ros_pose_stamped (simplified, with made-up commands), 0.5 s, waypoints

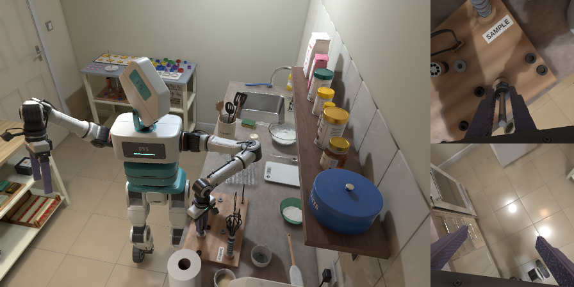R 487 -280 409, 34 0 -94, -66 -71 -25, 128. L 408 297 87, 0 0 -100, 77 -64 -1, 26. Base. Camera 1213 342 1193, -79 0 -61, -3 100 4
right_pose: {position: {x: 0.4869, y: -0.2804, z: 0.4088}, orientation: {x: -0.909, y: 0.378, z: -0.161, w: 0.069}}
right_gripper: {position: 0.1280}
left_pose: {position: {x: 0.4083, y: 0.2967, z: 0.0865}, orientation: {x: -0.904, y: -0.427, z: 0.001, w: 0.003}}
left_gripper: {position: 0.0262}
base: {forward: 0.0000, left: 0.0000, turn_left: 0.000}

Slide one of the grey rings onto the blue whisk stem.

right_pose: {position: {x: 0.4867, y: -0.2801, z: 0.4091}, orientation: {x: -0.909, y: 0.378, z: -0.161, w: 0.069}}
left_pose: {position: {x: 0.4084, y: 0.2965, z: 0.0676}, orientation: {x: -0.905, y: -0.426, z: 0.000, w: 0.001}}
left_gripper: {position: 0.0402}
